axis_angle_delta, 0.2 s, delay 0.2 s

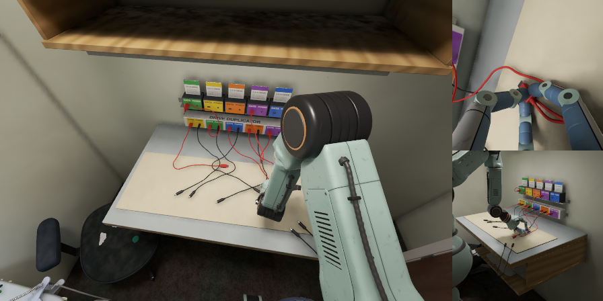R 489 74 842, 75 -17 -64, -62 14 -77, 6, tips 0 -6 143, 12 3 145, -14 4 145. Base. Head 8 50. Camera 47 221 1554, 64 9 -77, 14 -99 0

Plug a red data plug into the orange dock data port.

position: 0.0 0.0 -0.1; rotation: -0.81 0.16 -0.56 0.1; gripper: 0.9; thumb: 0.0 1.3 -0.8; index: -2.5 -1.0 -1.7; middle: 2.8 -1.2 -1.8
base: 0.0 0.0 0.0
